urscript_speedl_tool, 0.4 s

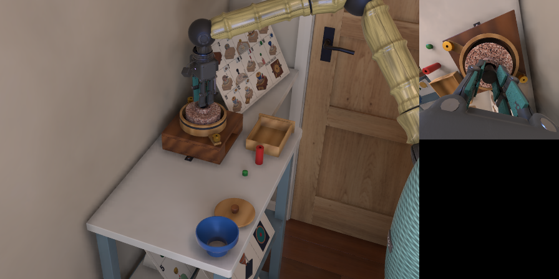R -21 986 1537, 0 100 0, -49 0 87, 27. Camera 1158, 0 60 80, 100 0 0

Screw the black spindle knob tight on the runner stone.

speedl(in_tool([0.002, 0.000, 0.000, 0.00, -0.01, 2.14]), a=5)
rq_move(255)
